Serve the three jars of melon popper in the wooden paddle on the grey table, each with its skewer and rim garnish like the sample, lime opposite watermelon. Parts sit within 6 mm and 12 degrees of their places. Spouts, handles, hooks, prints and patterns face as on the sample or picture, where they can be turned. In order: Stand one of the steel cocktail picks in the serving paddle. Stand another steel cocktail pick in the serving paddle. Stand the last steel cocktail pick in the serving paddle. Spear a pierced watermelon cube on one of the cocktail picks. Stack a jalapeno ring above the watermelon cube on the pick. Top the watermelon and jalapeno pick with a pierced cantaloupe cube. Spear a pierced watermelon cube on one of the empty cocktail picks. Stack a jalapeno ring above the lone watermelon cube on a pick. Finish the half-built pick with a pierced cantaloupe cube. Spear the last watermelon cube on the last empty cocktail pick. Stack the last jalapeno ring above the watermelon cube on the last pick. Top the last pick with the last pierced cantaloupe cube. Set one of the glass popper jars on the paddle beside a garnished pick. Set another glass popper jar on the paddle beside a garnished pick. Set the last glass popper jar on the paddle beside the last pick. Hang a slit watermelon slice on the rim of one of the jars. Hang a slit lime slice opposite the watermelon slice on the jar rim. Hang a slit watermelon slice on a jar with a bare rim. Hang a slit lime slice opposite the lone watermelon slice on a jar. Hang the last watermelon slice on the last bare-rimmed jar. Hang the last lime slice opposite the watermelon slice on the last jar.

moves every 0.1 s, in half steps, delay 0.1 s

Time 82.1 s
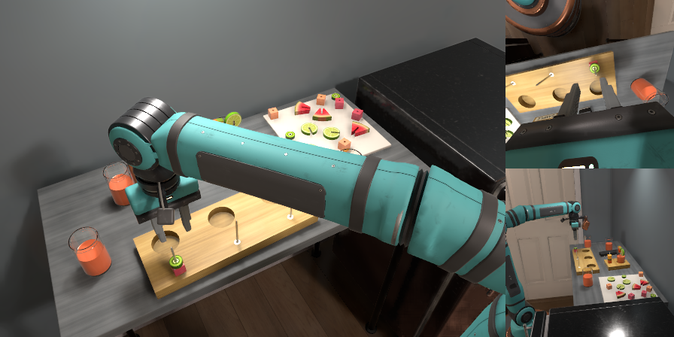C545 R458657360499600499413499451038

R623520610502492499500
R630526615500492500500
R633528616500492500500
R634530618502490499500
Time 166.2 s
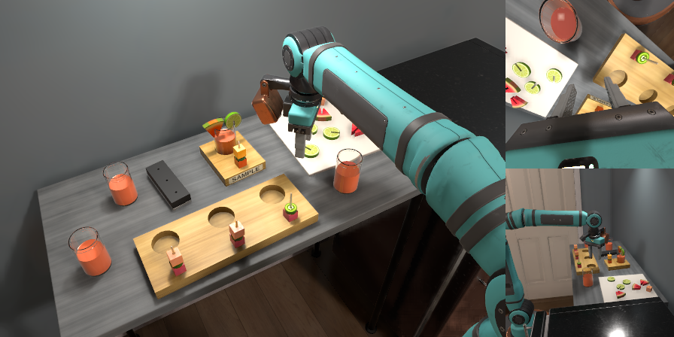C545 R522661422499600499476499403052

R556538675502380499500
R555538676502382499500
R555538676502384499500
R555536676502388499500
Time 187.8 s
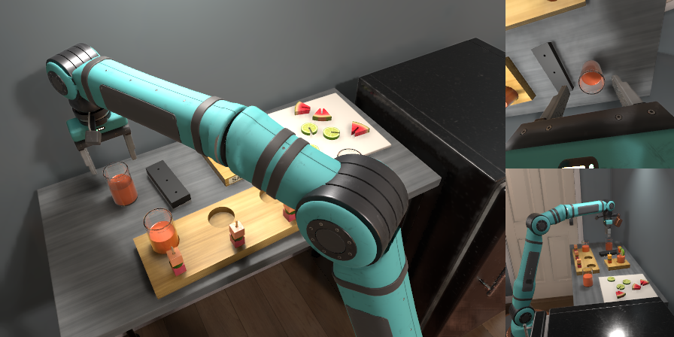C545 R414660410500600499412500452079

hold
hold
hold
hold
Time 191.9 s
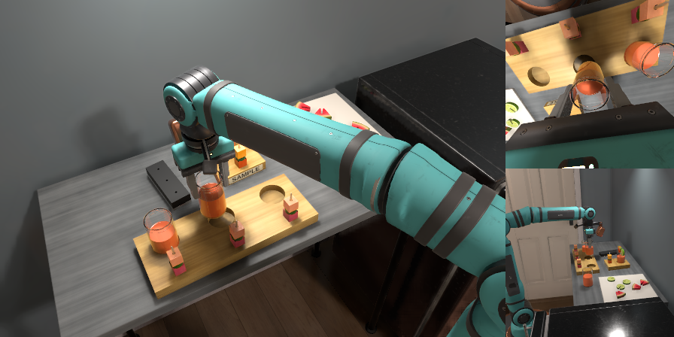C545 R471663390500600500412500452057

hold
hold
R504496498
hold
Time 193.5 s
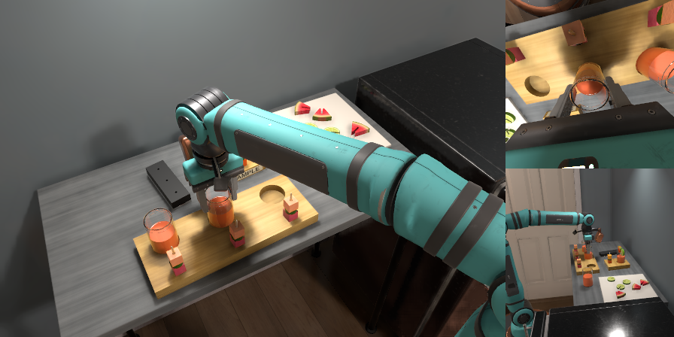C545 R474673389500600500412500452057

hold
hold
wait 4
R501500497500500500521
hold
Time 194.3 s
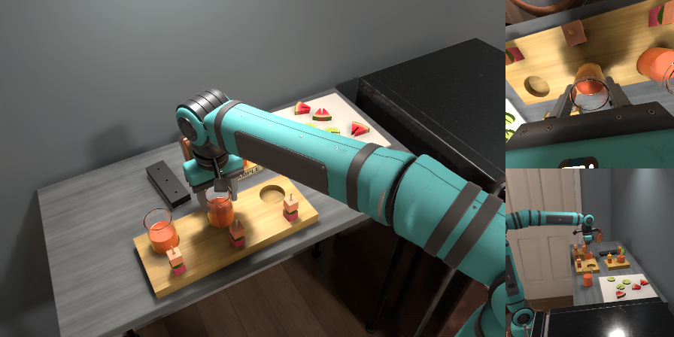C545 R474673389500600500412500452059

hold
R502498499
R502488499
R502472499
R505450502
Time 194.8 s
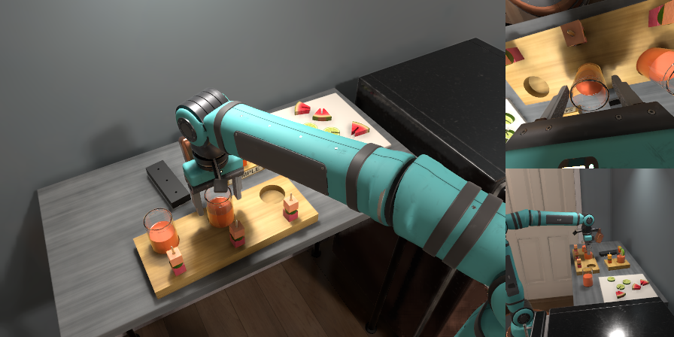C545 R474673389500600500412500452078

R512430503
R533426509
R560432520
R597448531
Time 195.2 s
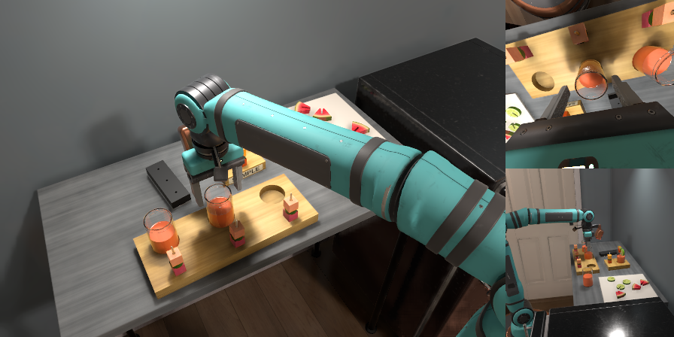C545 R475665390500600500412500452078

R632464544
R656480552
R670492559
R677500560502500499500
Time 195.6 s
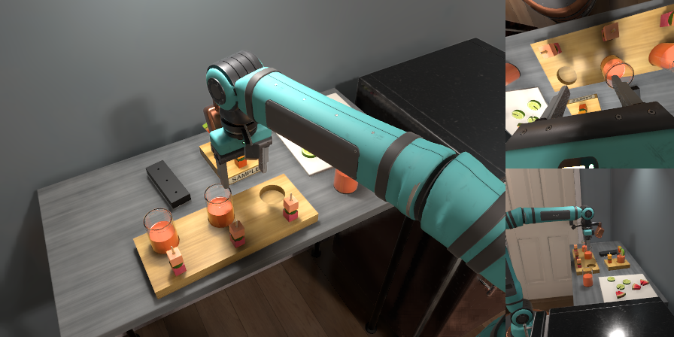C545 R491659396499600500412499452078

R679504561
R679506561
R679506559
R666508556
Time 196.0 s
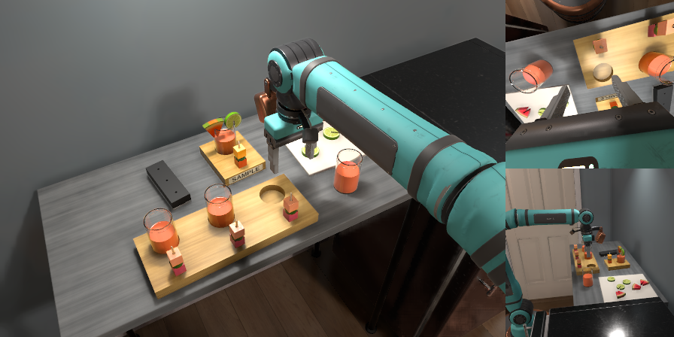C545 R517659405499600500412499452078

R650506550
R624504541
R592502531
R560502520
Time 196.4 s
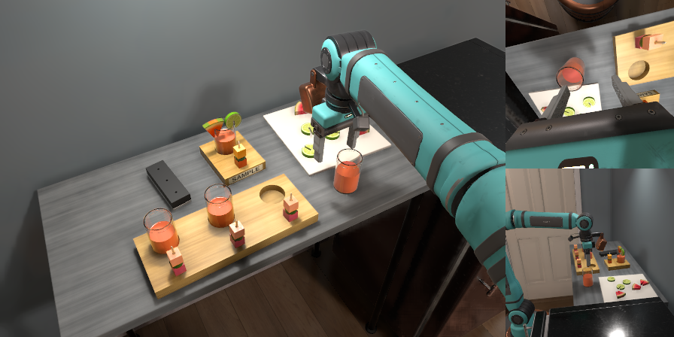C545 R540660414499600500412499452078

R534500511
hold
hold
hold
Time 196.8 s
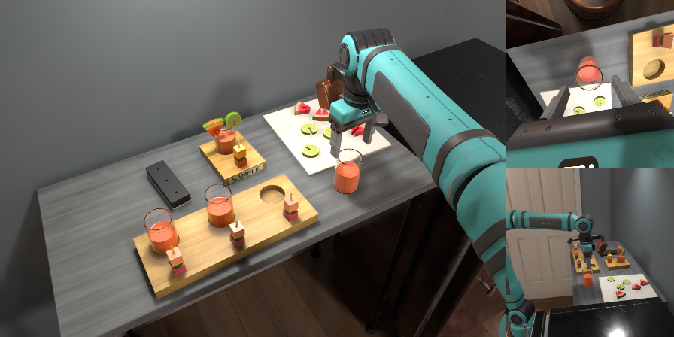C545 R547661416499600500412499452078

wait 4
R498498496
hold
hold
hold
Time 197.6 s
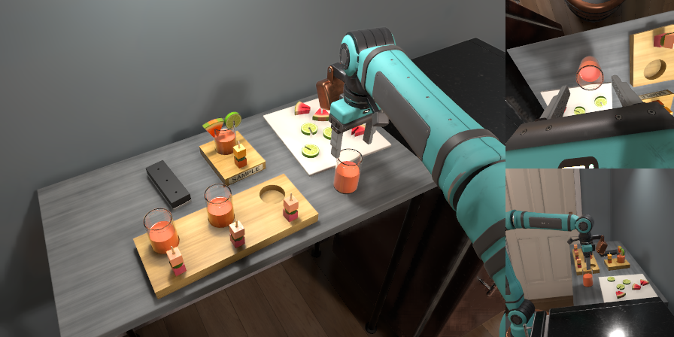C545 R547661416500600500412500452078

hold
R499518498
R499538498
R499560498499500498500
R499572498
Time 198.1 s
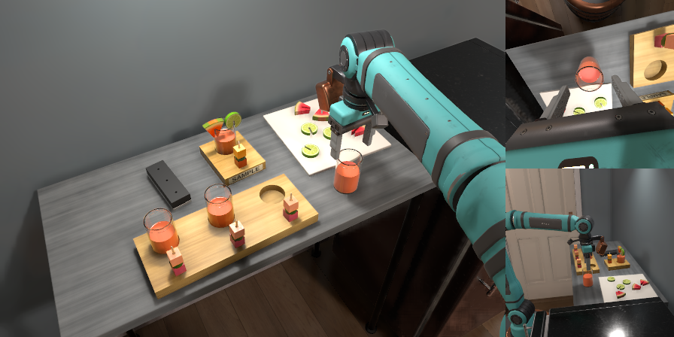C545 R547663416500600500412500452078

R501568497
R501554497
R501534497
hold
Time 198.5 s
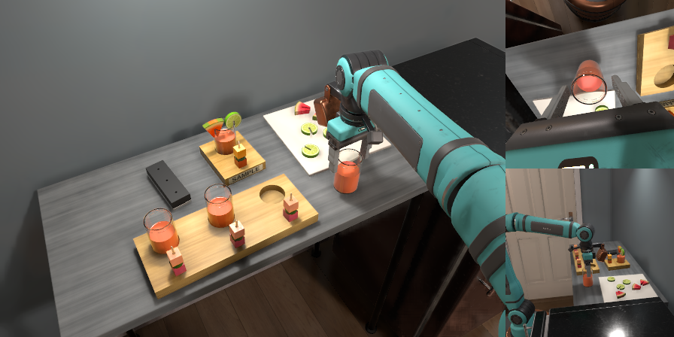C545 R547673416501600500412500452078

hold
hold
hold
R499498498500500500474
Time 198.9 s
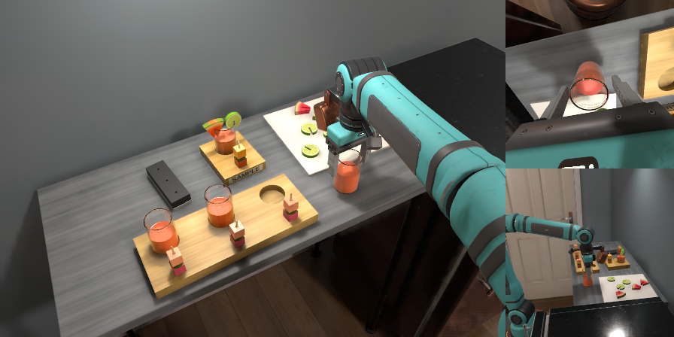C545 R547675416500600500412500452078

hold
hold
hold
R501496497
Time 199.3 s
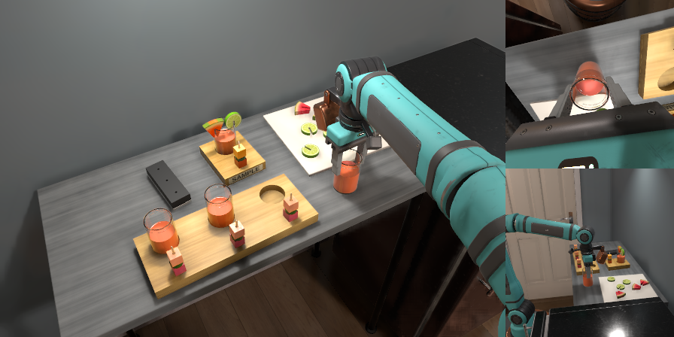C545 R547675416500600500412500452058

R501488497500500500493
R499474498
R499454498
R499440498
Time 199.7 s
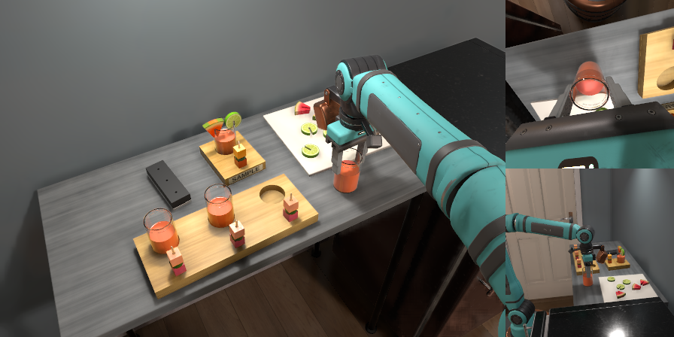C545 R547674416501600500412500452058

R496438497
R487446495
R467460491
R442472485
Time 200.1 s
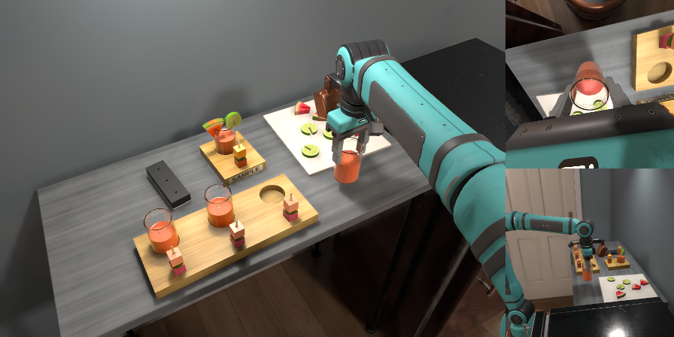C545 R546665416501600500412500452058

R412482478
R389490471
R371494466501500502500
R364496465
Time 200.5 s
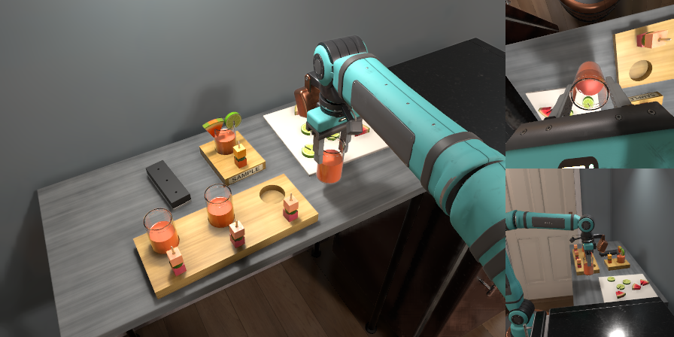C545 R533663413501600500412501452058

R366498466
R374498469
R391498472
R411498476
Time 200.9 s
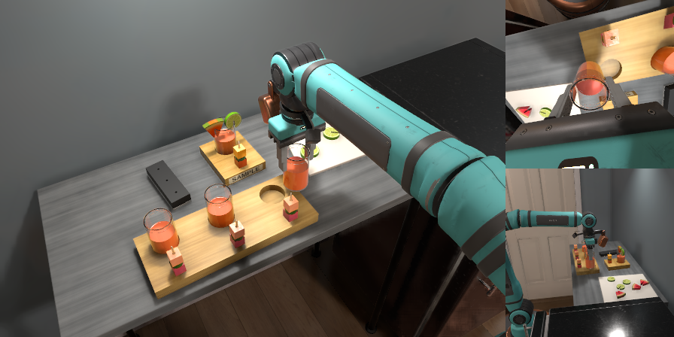C545 R514663408501600500412501452058

R434498483
R454498487
R472498491
hold
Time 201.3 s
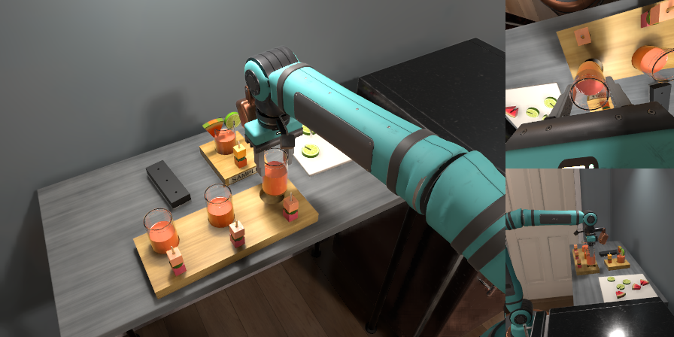C545 R504663406500600500412500452058

hold
hold
hold
R502508499
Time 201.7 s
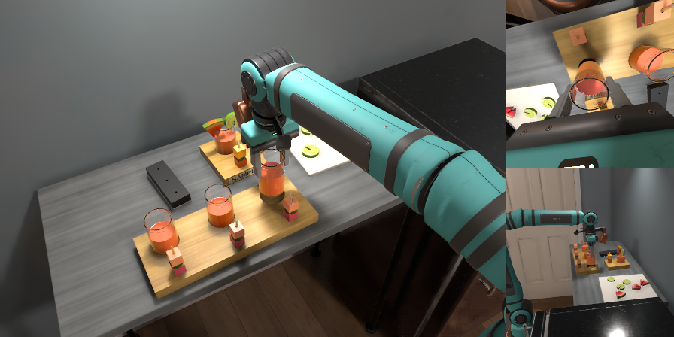C545 R502664405500600500412500452058

R502520499
R502528499
R502530499499500498500
R502530499
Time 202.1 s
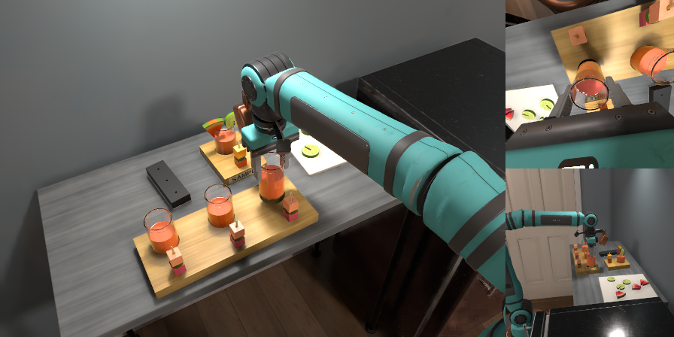C545 R502667405500600500412500452058

R501528497
R501528497
R503524496
R502516499
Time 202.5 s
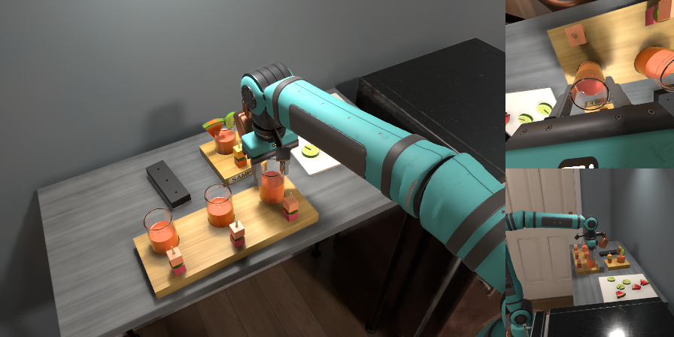C545 R502672405501600500412501452058

R502508499
hold
hold
R501500497500500500519
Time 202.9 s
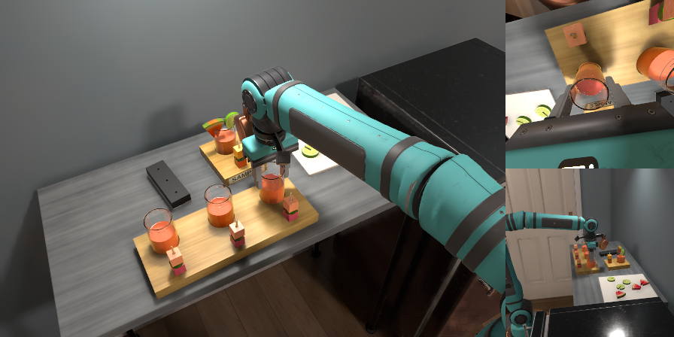C545 R502673405501600500412500452058

hold
hold
hold
R502496499
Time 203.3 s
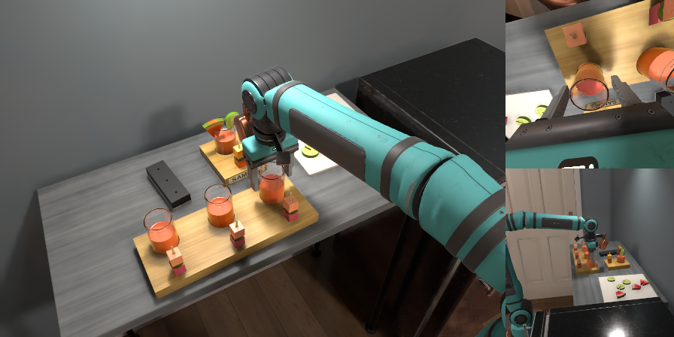C545 R502674405501600500412500452077

R502480499
R500458500501502502500
R498426501507514506500
R496402502511526510500
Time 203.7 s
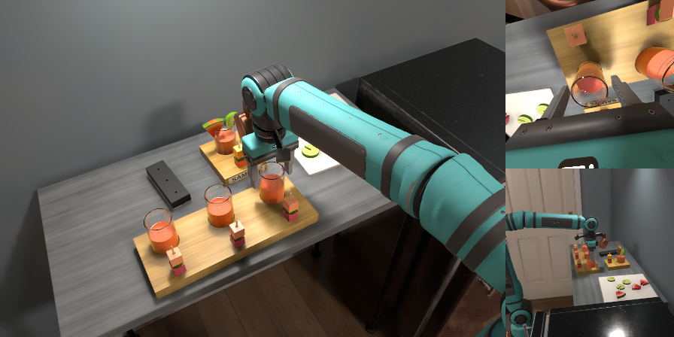C545 R502671405501600500412500452077

R499398503515538513500
R502410508516544515500
R512442525510554513500
R522472547506566513500
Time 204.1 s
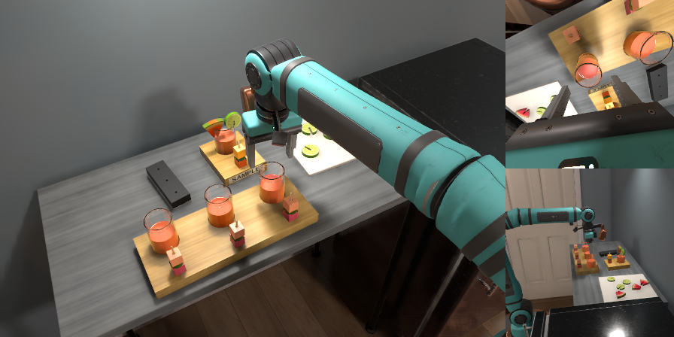C545 R502657406495600507405497469077

R537498573502588513500
R548516592500608513500
R553526603496624515500
R557532606495634518500
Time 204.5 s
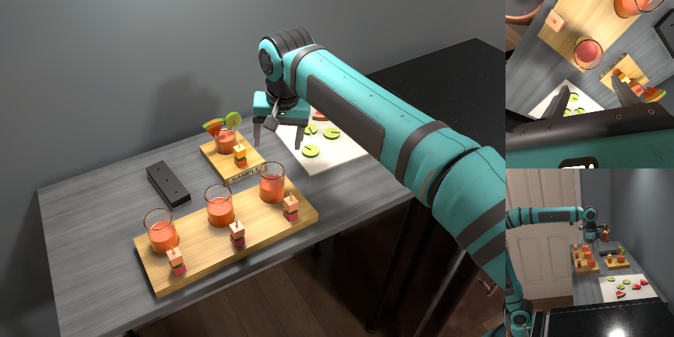C545 R507656417492599511401491514077

R557532606496638520500
R556534604496640520500
R553534603497640521500
R553534603495638522500
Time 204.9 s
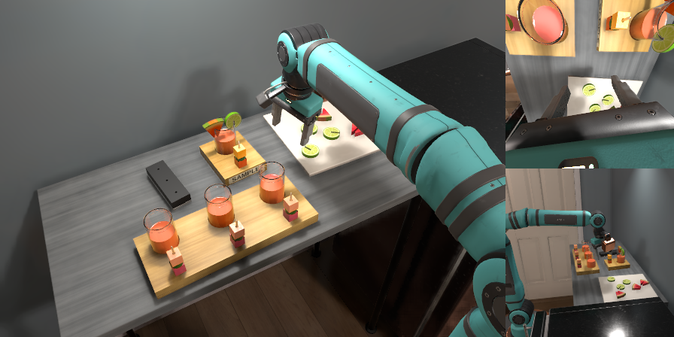C545 R515661433491599514436484575077

R553534603496638524500
R554534605494638525500
R557536606495638527500
R559538611495638527500
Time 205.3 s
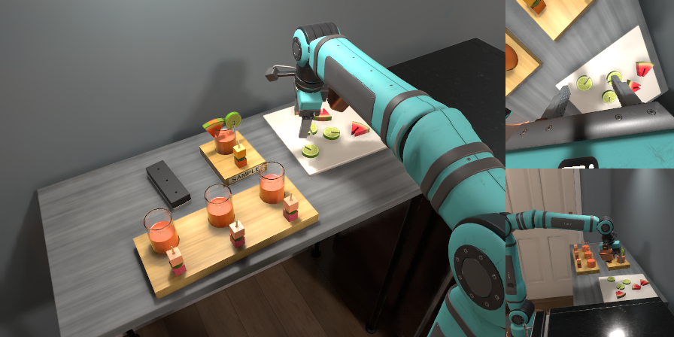C545 R523666449491598518503483598077

R562540617496638529500
R564542620494634529500
R562542617495620527500
R558536608495600522500
